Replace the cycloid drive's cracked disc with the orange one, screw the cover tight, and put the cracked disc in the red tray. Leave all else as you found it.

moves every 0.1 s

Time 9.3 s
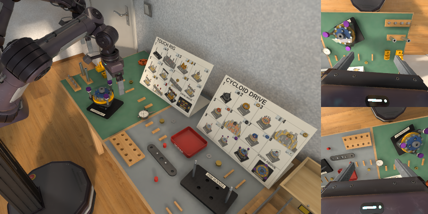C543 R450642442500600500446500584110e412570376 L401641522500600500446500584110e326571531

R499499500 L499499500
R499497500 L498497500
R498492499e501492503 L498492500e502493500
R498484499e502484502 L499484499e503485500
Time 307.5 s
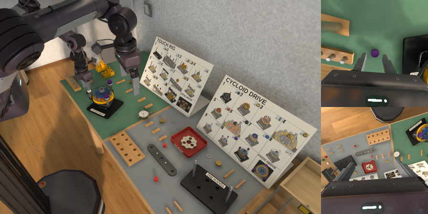C543 R470615410500600500455500589110e426543349 L390703514500600500572500431043e332597542

L499499499
hold
L500501500
L501506500
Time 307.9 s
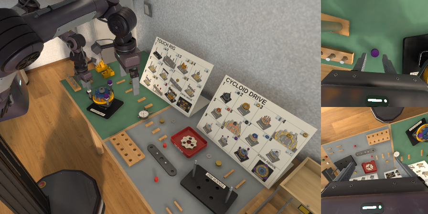C543 R470614410500600500455500589110e426543349 L390703514500600500572500431043e332597542

L501512500
L500514499
L499513499
L499508499
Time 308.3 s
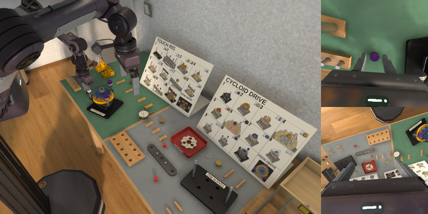C543 R470615410500600500455500589110e426543349 L390708514500600500572500431043e334599542

hold
hold
L500499499500501500460
L500499500500501500460
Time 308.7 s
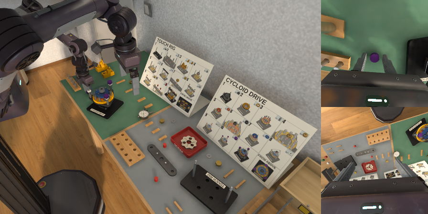C543 R470614410500600500455500589110e426543349 L390710514500600500571500430043e334600542

L500499500500500500460
hold
L499499499500500500471
hold
hold
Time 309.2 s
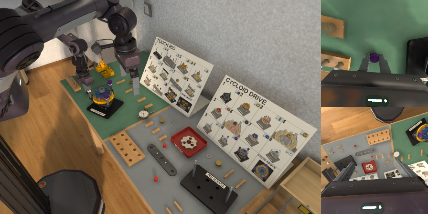C543 R470614410500600500455500589110e426543349 L390710514500600500572500430024e334599542

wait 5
L500499499
hold
hold
hold
L499485499
L499470499
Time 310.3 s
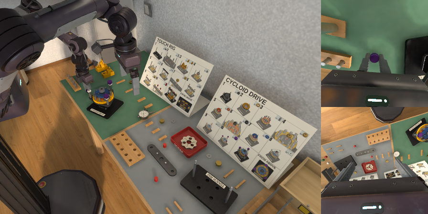C543 R470615410500600500455500589110e426543349 L390705514500600500571500430024e333599542

L499457499e490483500
L500450498e491482500
L502448494e494482500
L503452489500498501500e499483500
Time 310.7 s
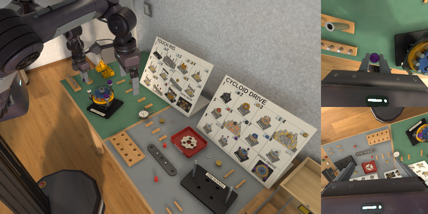C543 R470614410500600500455500589110e426544349 L391684513501600500572500430024e328591542

L505462485500491500500e509479497
L506473483500482501500e515481497
L507481483500467501500e518481496
L507487482500453500500e518487496
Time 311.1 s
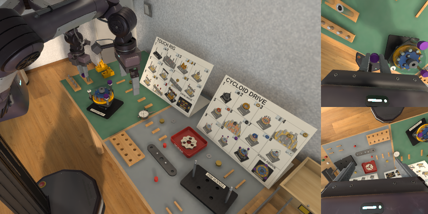C543 R470615410500600500455500589110e426543349 L394673506500600500593500463024e332583541

L506491481500446500500e517487496
L506493481499445500500e517487495
L507494481499446500500e518493495
L507496480500446500500e520491494
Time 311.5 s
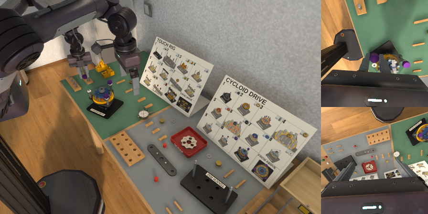C543 R470615410500600500455500589110e426543349 L397670498500600500590500543024e339579539

L507498480500445500500e521491493
L508499480500445500500e521497494
L507499480500445500500e521500494
L507500481500446500500e520494492
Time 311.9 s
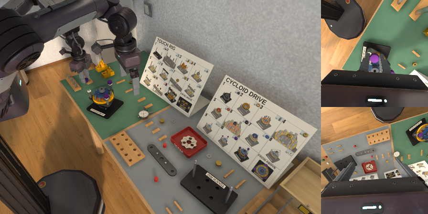C543 R470614410500600500455500589110e426543349 L401670489500600500528500596024e348576536

L506503482499452500500e519495491
L505506484500459500500
L503511490500475499500
L501515497
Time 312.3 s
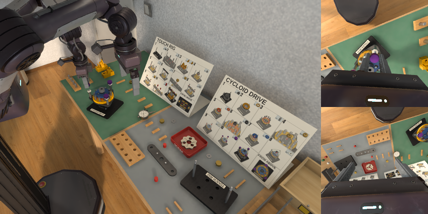C543 R471615409500600500455500589110e426543349 L403674484500600500480500598024e356576533

L499510500
L498503500
hold
hold
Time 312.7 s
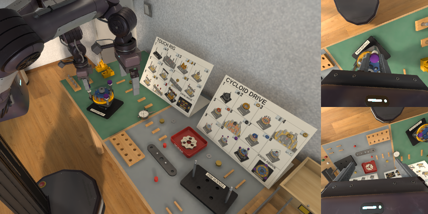C543 R470614410500600500455500589110e426543349 L403676484500600500480500598024e356578533

L499503500
L498507501500500501500
L498508501
L499506501
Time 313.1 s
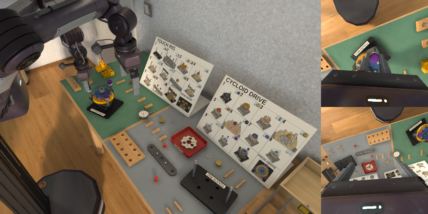C543 R470615410500600500455500589110e426543349 L403679484499600500480500598024e357579534

L499503500
hold
hold
hold
L499500500500525500500e503495497
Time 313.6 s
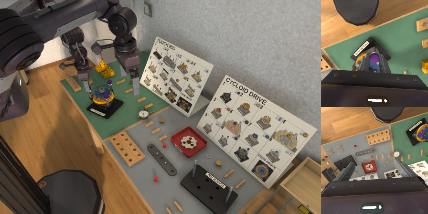C543 R470615410500600500455500589110e426543349 L403679484499600500485500599024e357580534

L499500500500550500500
L499500500500558499500e503490495
L499500499500558499500
L499500499500558500500
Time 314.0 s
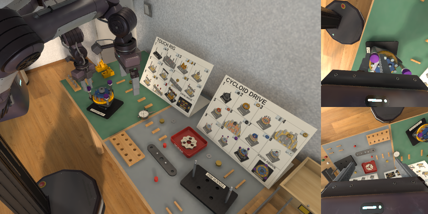C543 R470615410500600500455500589110e426543349 L403679485500600500566500575024e358576532

L499500499500559500500e504492495
L498500499500559500500
L498500499500559500500e504491495
L498500498500558500500
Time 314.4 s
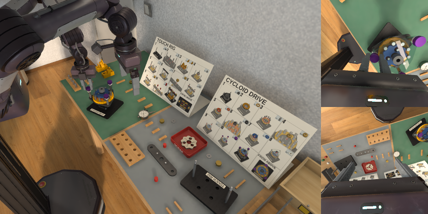C543 R470614410500600500455500589110e426543349 L403679485500600500600500506024e359572530

L498500498500558500500e502501499
L498500498499559500500
L498500498499559500500e501502500
L497500498500559500500e501502501
